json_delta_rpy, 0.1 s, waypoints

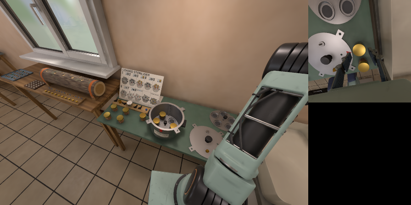R 333 -369 95, 0 0 -100, -23 -97 0, 64. Base. Camera 0 144 725, 70 7 -71, 11 -99 0

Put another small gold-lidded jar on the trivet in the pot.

{"arm": {"position": {"x": 3.3, "y": -0.5, "z": -15.8}}, "base": {"forward": -0.4, "left": 0.6, "turn_left": 0.0}}
